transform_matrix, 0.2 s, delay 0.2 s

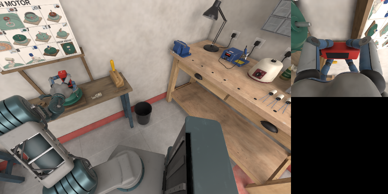R 587 -374 229, 44 -90 -3, -63 -34 70, 57, tips 0 -38 156, 39 0 157, 0 39 157, -40 0 157. Base. Head -78 48. Camera -43 86 701, 14 -66 -74, -98 -21 0
matrix: 0.642 -0.625 0.444 0.587 0.292 -0.336 -0.896 -0.374 0.709 0.704 -0.033 0.229; gripper: 0.057; thumb: 0.000 -0.038 0.156; index: 0.039 0.000 0.157; middle: 0.000 0.039 0.157; ring: -0.040 0.000 0.157
base: 0.000 0.000 0.000
head: -1.360 0.831

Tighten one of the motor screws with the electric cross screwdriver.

matrix: 0.643 -0.625 0.443 0.584 0.292 -0.335 -0.896 -0.373 0.708 0.705 -0.033 0.230; gripper: 0.043; thumb: 0.000 -0.009 0.142; index: -0.007 0.000 0.131; middle: -0.001 -0.006 0.130; ring: 0.006 0.000 0.133
head: -1.358 0.831
